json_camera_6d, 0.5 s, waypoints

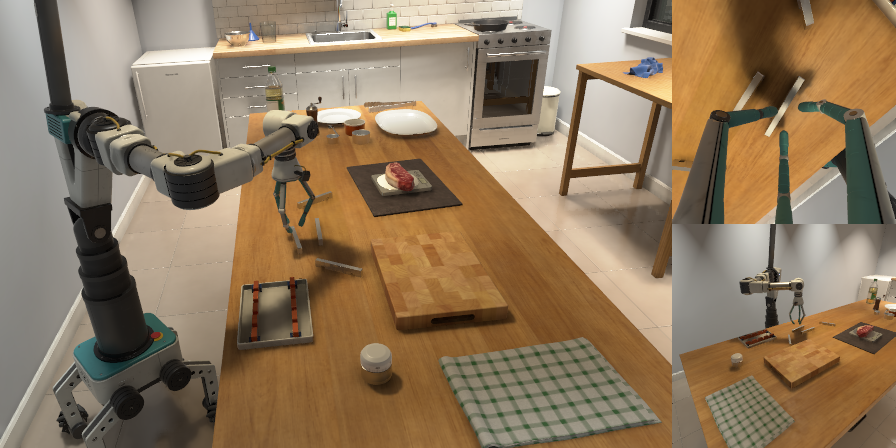R -120 0 1538, 8 88 47, -97 18 -17, 41, tips 0 -18 199, 27 16 199, -27 16 199. Base. Camera 783, -4 -88 -47
{"arm": {"position": [-0.120, 0.000, 1.538], "rotation": [0.234, 0.442, -0.866, -0.969, 0.179, -0.170], "gripper": 0.041, "thumb": [0.000, -0.018, 0.199], "index": [0.027, 0.016, 0.199], "middle": [-0.027, 0.016, 0.199]}, "base": [0.000, 0.000, 0.000]}

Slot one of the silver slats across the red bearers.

{"arm": {"position": [-0.115, 0.043, 1.566], "rotation": [0.236, 0.452, -0.860, -0.969, 0.181, -0.171], "gripper": 0.041, "thumb": [0.000, -0.018, 0.199], "index": [0.027, 0.016, 0.199], "middle": [-0.027, 0.015, 0.199]}, "base": [0.000, 0.000, 0.000]}
